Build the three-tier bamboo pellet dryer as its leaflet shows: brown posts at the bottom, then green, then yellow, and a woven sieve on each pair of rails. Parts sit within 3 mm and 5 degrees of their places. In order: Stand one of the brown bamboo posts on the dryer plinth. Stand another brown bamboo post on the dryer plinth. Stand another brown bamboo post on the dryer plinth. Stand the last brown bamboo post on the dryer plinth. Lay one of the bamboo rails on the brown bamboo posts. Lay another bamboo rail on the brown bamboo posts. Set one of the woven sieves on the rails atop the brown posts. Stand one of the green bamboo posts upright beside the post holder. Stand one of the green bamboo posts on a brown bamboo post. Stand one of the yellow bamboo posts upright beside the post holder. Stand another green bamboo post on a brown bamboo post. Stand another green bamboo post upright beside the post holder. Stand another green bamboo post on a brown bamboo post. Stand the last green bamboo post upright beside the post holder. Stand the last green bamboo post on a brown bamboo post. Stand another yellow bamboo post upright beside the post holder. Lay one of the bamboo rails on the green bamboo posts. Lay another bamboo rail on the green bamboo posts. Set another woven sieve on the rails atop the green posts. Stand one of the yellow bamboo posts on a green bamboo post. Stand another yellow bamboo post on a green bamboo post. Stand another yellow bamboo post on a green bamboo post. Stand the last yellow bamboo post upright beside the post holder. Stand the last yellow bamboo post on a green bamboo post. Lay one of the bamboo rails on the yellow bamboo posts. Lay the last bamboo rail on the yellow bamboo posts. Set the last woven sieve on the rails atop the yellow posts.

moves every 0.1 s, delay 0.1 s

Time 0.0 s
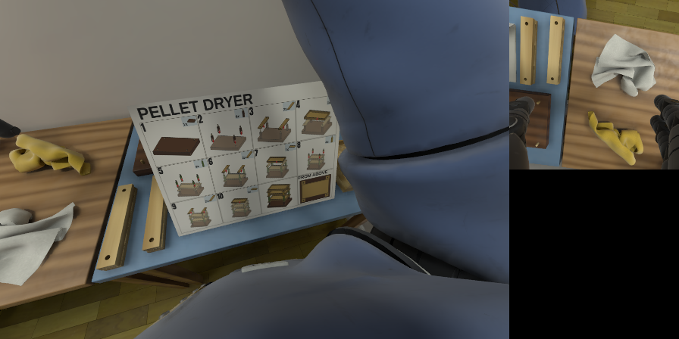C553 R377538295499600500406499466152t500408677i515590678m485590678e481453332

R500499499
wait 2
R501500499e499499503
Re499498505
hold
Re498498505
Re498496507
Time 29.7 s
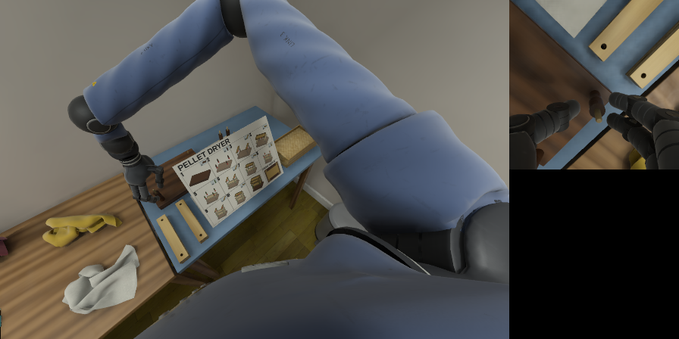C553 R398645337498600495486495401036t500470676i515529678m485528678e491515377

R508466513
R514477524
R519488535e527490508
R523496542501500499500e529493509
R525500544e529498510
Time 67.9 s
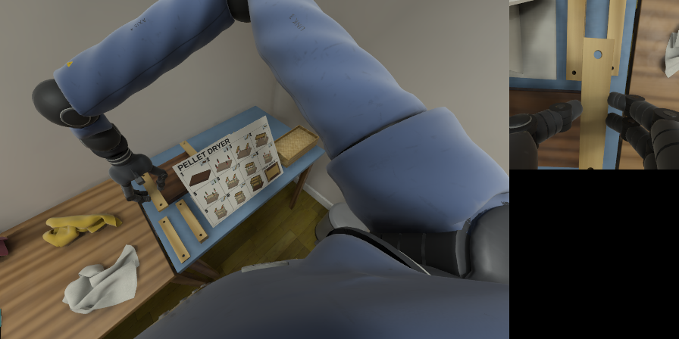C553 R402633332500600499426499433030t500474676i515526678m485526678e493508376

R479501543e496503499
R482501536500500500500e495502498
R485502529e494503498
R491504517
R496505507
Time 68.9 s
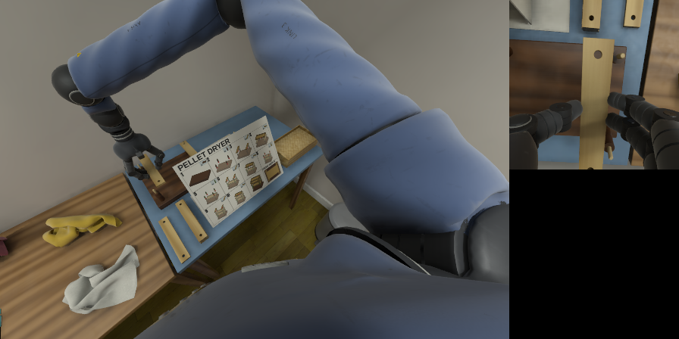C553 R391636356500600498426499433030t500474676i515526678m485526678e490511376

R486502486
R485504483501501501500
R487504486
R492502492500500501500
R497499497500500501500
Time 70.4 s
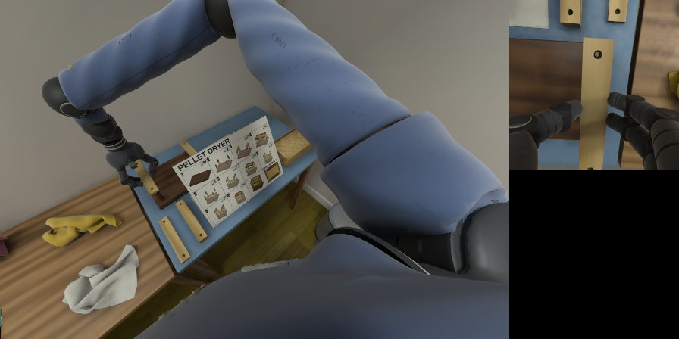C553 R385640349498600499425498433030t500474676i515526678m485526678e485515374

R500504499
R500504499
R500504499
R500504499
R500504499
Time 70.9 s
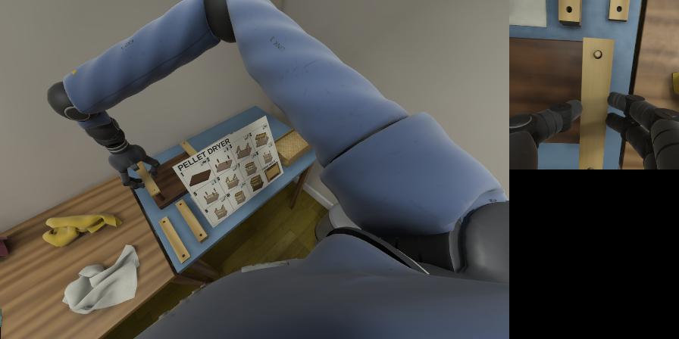C553 R385643349498600499425498433030t500474676i515526678m485526678e484517374

R500504499
R500504499e497503499
Re498500499
hold
hold
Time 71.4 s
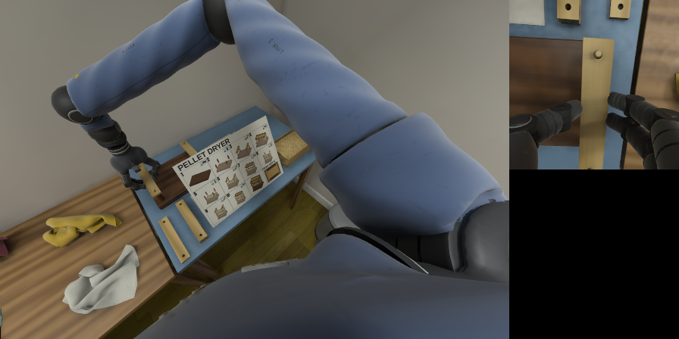C553 R385645350498600499425498433030t500474676i515526678m485526678e484518374

hold
Rt500510497i500491497m500491497
R500500498t500499500i500499500m500499500
Rt500498500i500501500m500501500
Rt500498500i500503500m500503500
R500500499t500497500i500504500m500504500
Rt500493500i500509500m500509500
Rt500492500
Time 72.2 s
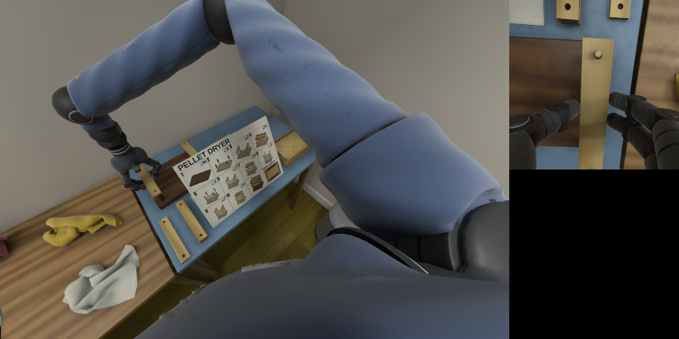C553 R385645349498600499425498433036t500470676i515529678m485529678e484518374

hold
hold
R501488500
R503477502500499500500t500497500i500503500m500503500
R510468507500497500500
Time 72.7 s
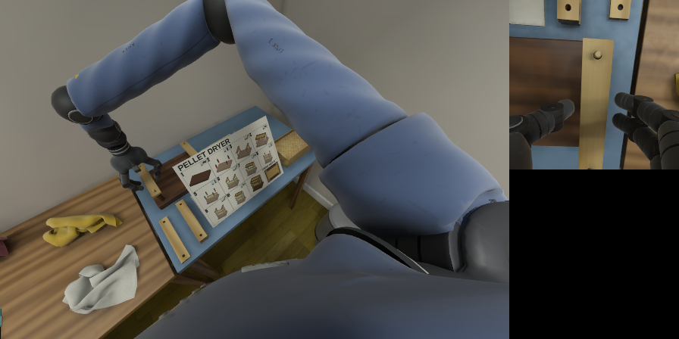C553 R385644349498600499425498433052t500462676i515536678m485536678e484517374

R519466513500495500500t500496500i500504500m500504500
R529471521500492500500t500495500i500505500m500505500e532476508
R537482527500490500500e537481510
R541491530500488499500t500492500i500508500m500508500
R542497531500488499500t500496500i500504500m500504500
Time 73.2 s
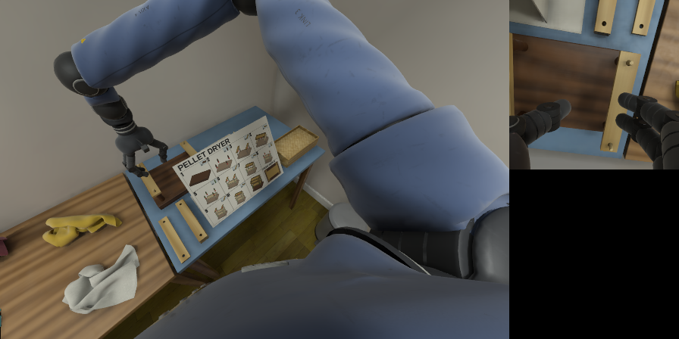C553 R397629359498600500434498425062t500457676i515542678m485542678e499504378

R542500532500488499500t500491500i500509500m500509500
R543501531500488499500t500497500i500504500m500504500e540494510
R542500530500488500500t500490500i500510500m500510500e539493508
R541499530500488500500t500497500i500504500m500503500e538493506
R542500531501488499500t500489500i500511500m500511500
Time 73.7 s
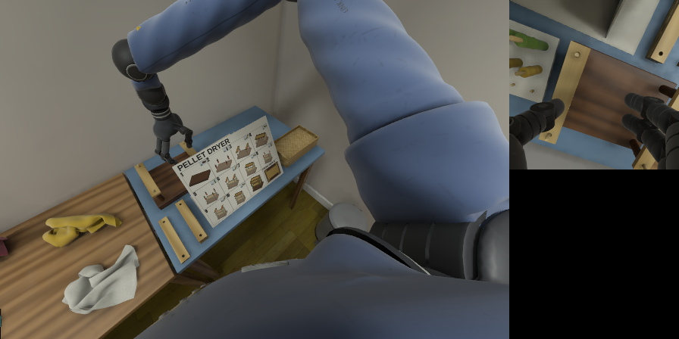C553 R418629375498600499451498413078t500449676i515549678m485550678e522500384

R542500531501489499500t500497500i500503500m500503500
R542500531500488500500t500489500i500511500m500511500
R541500531500488500500t500497500i500503500m500503500e536497502
R542500531501488499500t500489500i500511500m500511500e533495500
R542499530501489499500t500498500i500502500m500503500e532496499
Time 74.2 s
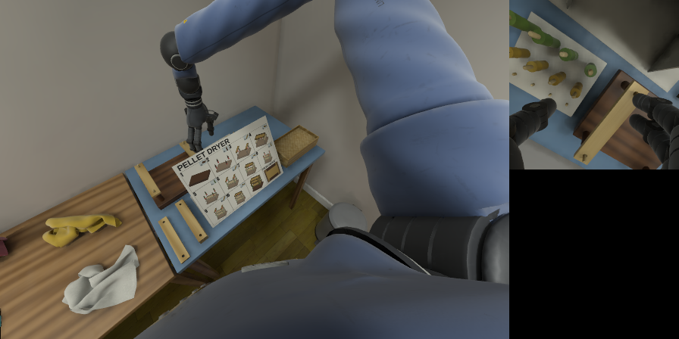C553 R443630395498600499475498403102t500437676i515562678m485561678e543497386

R542499531500489499500t500490500i500510500m500510500e532498499
R542499532500488500500t500498500i500502500m500502500e531498498
R541500531501488500500t500489500i500510500m500509500e534508501
R542500530501488500500t500498500i500502500m500502500e537516503
R542500530501488499500t500491500i500510499m500510499e534514501
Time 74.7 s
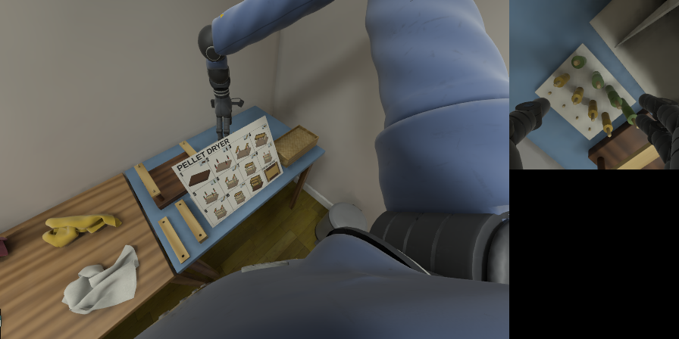C553 R466630413498600499497499400118t500429677i515570678m485570679e562496386

R542500528501489499500t500498500i500502499m500502499e534518501
R544499524501488499500t500493500i500510499m500510499e536514498
R549499521501488500500t500498500i500502500m500502500e535506494
R550499514500487500500t500493500i500510500m500510500e537504492
R551499508500487499500t500493500i500508500m500509500e544514492
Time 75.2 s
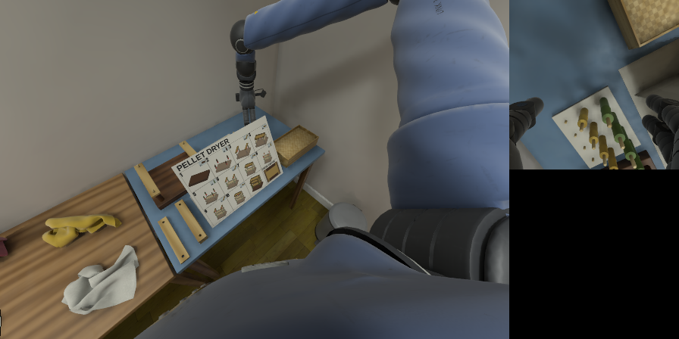C553 R491630428499600500520500402138t500420677i515580678m485580678e583502384

R552500502501488499500t500494501m500508500e545515490
R552501497501489499500t500495500
R552498494500488499500t500497500
R553499492500488499500
R552499492500488500500e540503480
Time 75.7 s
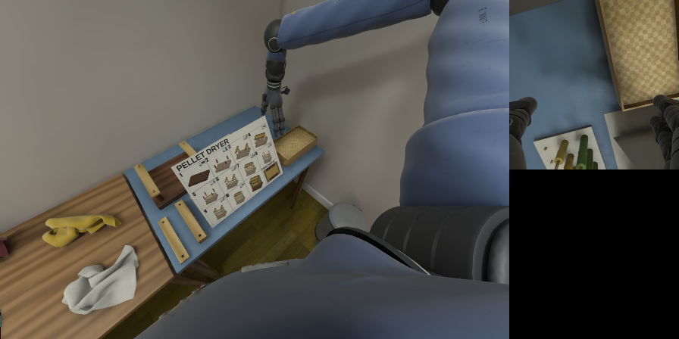C553 R517631430499600500541500409152t500412677i515588678m485589678e607506377

R553500493500489499500e538503479
R551501493500489499500e538508479
R549505493500489499500e540522480
R541511494500491499500e532526485
R529517496500493499500e521519490
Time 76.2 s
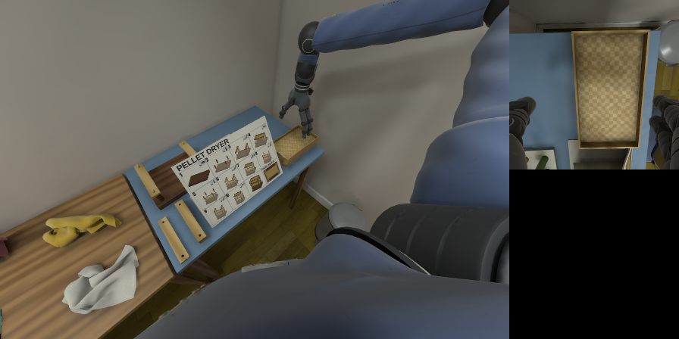C553 R548633427499600500562501421152t500410677i515588678m485589678e631511365

R514518497e507511498
R504517498
R499509499
R499502499500500500500
R500498498
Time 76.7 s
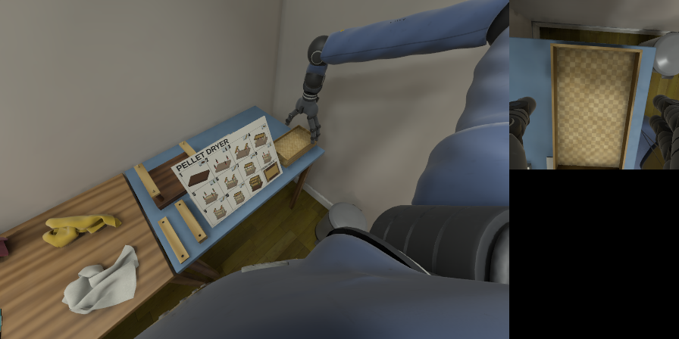C553 R556642426500600500567500426152t500410677i515588678m485589678e635517363

hold
hold
hold
R498498499
R498498499
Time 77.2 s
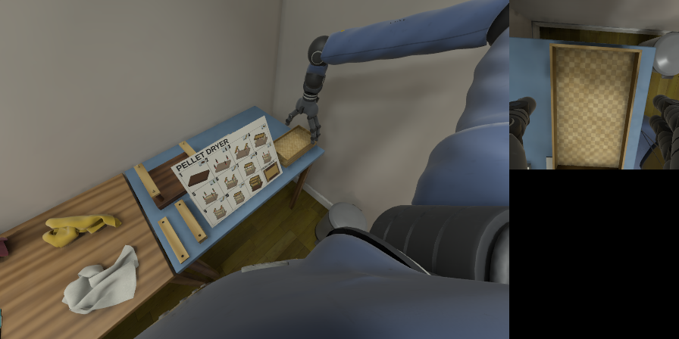C553 R556642426500600500567500426152t500410677i515588678m485589678e636517363

hold
hold
R500506500
R501513501500501500500
R501519501e499517505
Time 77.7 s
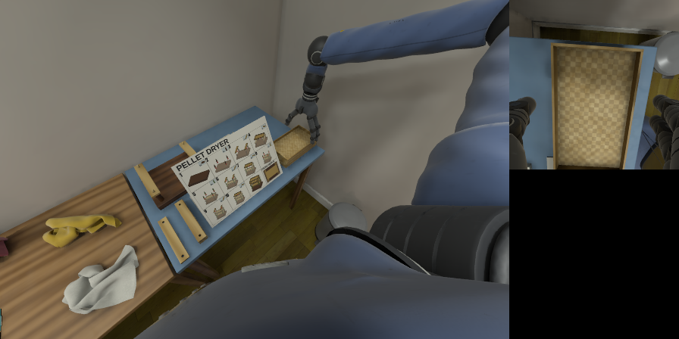C553 R556643426500600500567500426152t500410677i515588678m485589678e635517364

R500520500e502523504
R500517498
R500511498t500504500i500495500m500496500
R499505498t500505500i500494500m500495500
R499501498t500505500i500494500m500495500
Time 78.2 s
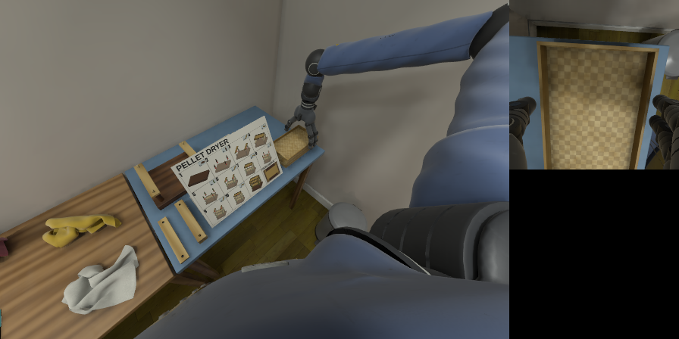C553 R557653426500600499566500425152t500411677i515587678m485588678e635525365

R499499499t500504500i500495500m500496500
Ri500494500m500495500
Rt500503500i500495500
Rt500503500i500500501m500496500
Rt500498500m500496500
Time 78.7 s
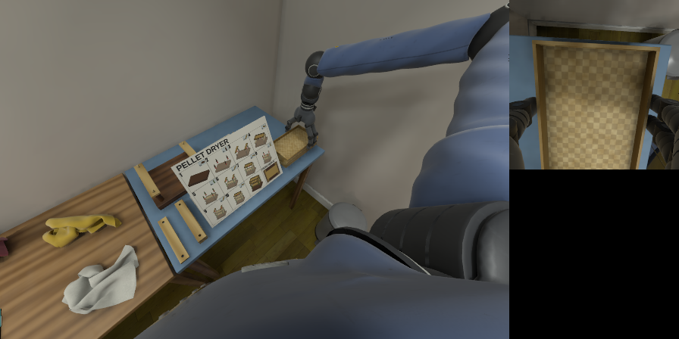C553 R557654426500600500566500425138t500418677i515578678m485579678e635525365

Rt500499500i500498501m500501500
Rt500508502i500491501m500494501
Rt500519504i500484502m500487503
R500498499t500526504i500480502m500481503
hold
R500498498t500525503i500480502m500482502
hold
Rt500524503i500479502
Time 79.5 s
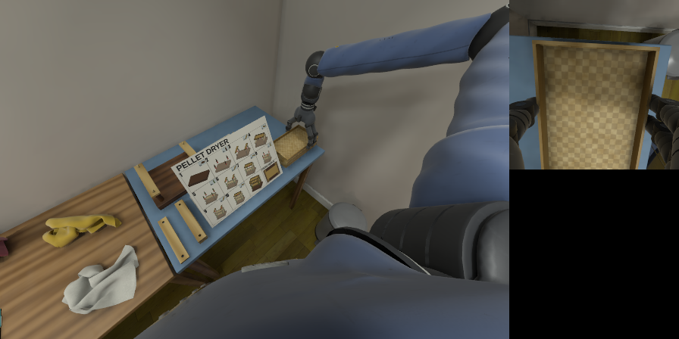C553 R557654426500600500566500425134t500420677i515576678m485577679e635525365

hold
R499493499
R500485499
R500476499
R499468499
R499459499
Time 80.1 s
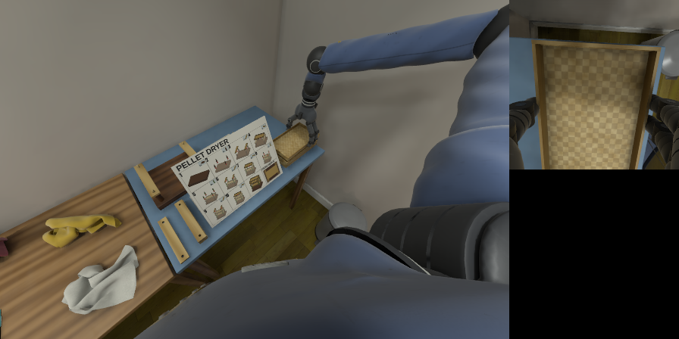C553 R557648426500600500566500425134t500420677i515576678m485576678e636523364

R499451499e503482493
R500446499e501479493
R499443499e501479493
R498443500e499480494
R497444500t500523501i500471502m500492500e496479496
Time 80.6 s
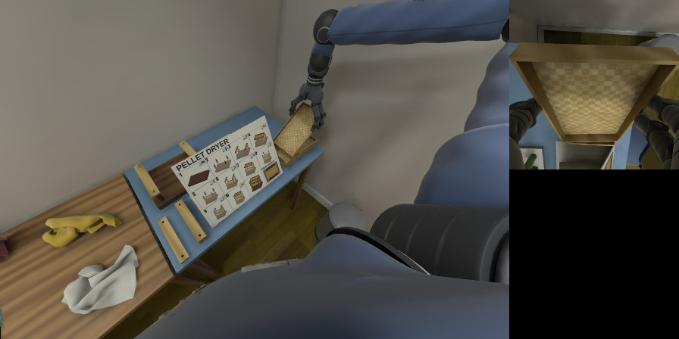C553 R557623426499600500566501425126t500423678i515579677m485563680e639514359

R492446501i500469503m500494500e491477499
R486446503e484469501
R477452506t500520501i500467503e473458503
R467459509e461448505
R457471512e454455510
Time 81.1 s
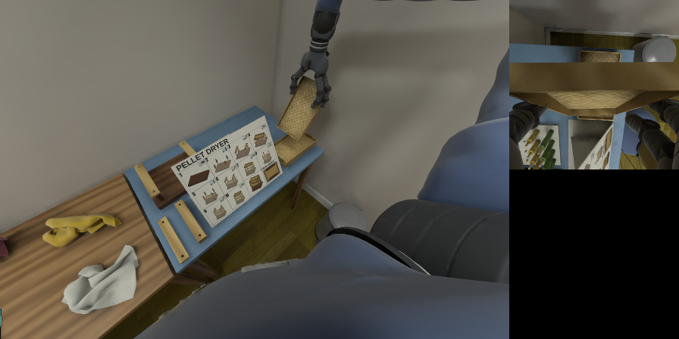C553 R551595428499600500566500425119t500426677i515580677m485555680e632497358

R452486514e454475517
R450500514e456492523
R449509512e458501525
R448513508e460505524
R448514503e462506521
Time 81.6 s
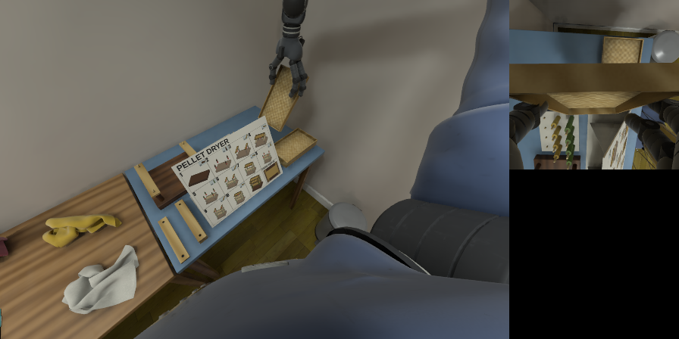C553 R526589435500600499566499425118t500427677i515579677m485554680e607483367

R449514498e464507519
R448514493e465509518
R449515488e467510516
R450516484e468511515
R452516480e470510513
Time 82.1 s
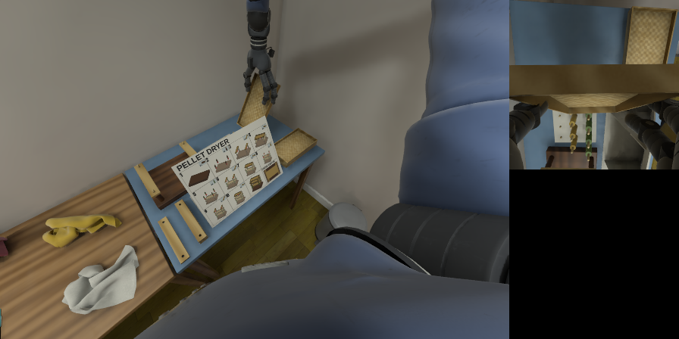C553 R498598434500600499566499425118t500427677i515579677m485554680e586485376

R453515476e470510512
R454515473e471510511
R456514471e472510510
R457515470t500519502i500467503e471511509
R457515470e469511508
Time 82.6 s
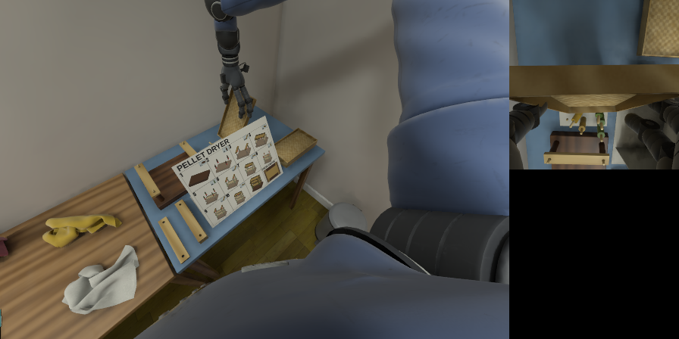C553 R473607421500600500566500425119t500426677i515579677m485554680e569489382

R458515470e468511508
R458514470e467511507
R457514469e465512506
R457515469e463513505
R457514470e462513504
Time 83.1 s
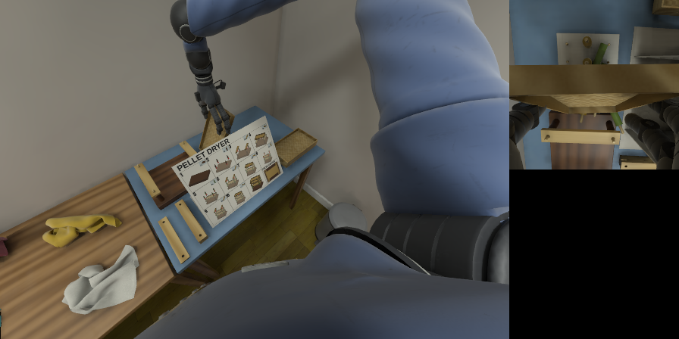C553 R450616405500600500566500425120t500425677i515579677m485554680e550493385

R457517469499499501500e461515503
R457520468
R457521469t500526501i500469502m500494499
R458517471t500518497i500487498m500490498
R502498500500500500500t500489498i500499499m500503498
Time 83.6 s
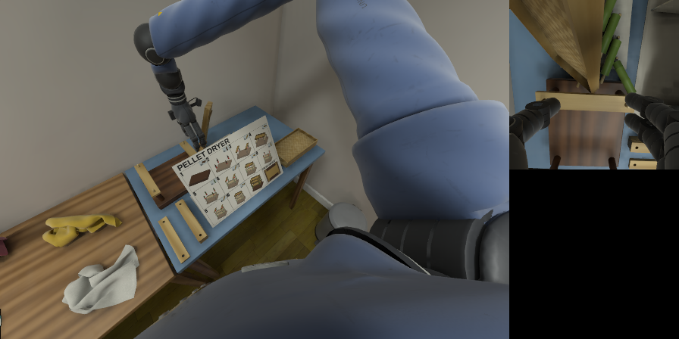C553 R427625389500600499567499426084t500445679i515549680m485553680e528500385

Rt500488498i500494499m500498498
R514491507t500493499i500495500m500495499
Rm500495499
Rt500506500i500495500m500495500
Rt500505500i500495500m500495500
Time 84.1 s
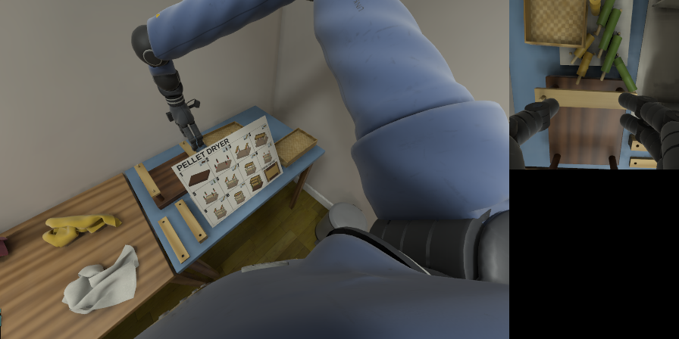C553 R427625389500600499567499425078t500443676i515541678m485546678e528500386

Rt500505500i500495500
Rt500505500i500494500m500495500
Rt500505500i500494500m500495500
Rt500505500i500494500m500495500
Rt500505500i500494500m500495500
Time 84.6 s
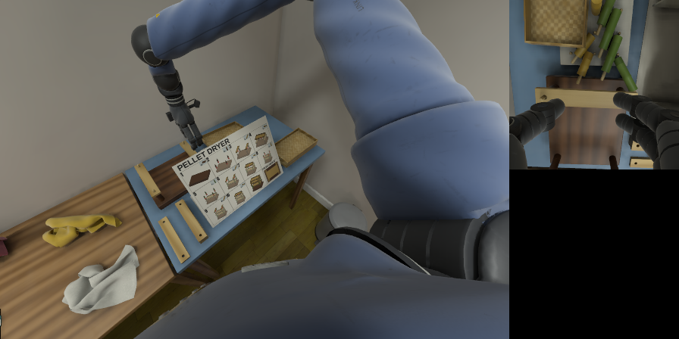C553 R428625389500600499567499426064t500450677i515533678m485540678e529500386

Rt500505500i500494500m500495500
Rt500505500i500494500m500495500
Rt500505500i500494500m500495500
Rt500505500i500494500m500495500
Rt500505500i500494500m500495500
